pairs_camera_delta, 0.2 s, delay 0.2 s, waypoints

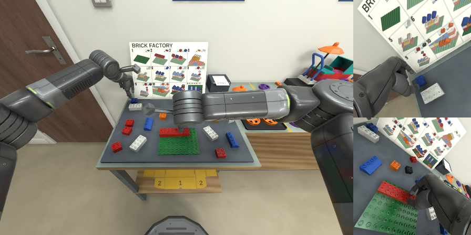R 20 41 483, 0 70 72, 9 -71 69, 3, tips 15 33 125, 16 60 126, 6 43 74, -10 40 66, -22 39 60. L -240 -128 627, 0 69 72, 2 72 -69, 21, tips 15 -22 124, 15 -72 126, 6 -43 74, -10 -41 66, -21 -39 59. Base. Head 0 34. Camera 436, 0 -70 -72

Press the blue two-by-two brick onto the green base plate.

R: position x=+2 y=+1 z=+0 rotation rx=+0.0 ry=-3.8 rz=-4.0 grip=-1 thumb thumb_x=+1 thumb_y=+1 thumb_z=-1 index index_x=+0 index_y=-1 index_z=-1 middle middle_x=+0 middle_y=+0 middle_z=+0 ring ring_x=+0 ring_y=-1 ring_z=-1 little little_x=+0 little_y=+0 little_z=+0 | L: position x=+0 y=+0 z=+0 grip=-1 thumb thumb_x=+0 thumb_y=+0 thumb_z=+0 index index_x=+0 index_y=+1 index_z=+0 middle middle_x=+0 middle_y=-1 middle_z=+0 ring ring_x=+0 ring_y=+0 ring_z=+0 little little_x=+0 little_y=+0 little_z=+0 | base forward=+0 left=+0 turn_left=+0.0 | head pan=-0.9 tilt=+0.2
